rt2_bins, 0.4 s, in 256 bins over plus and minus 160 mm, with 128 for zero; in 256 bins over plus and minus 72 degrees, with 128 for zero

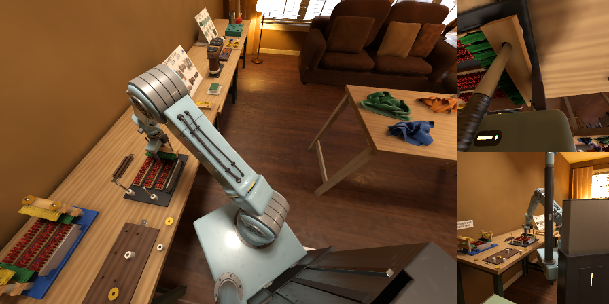R 568 217 861, 1 0 -100, 78 -63 1, 61. Camera 4 150 1466, 52 -28 -81, -47 -88 0

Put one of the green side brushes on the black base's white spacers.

0 129 126 133 128 128 128 4
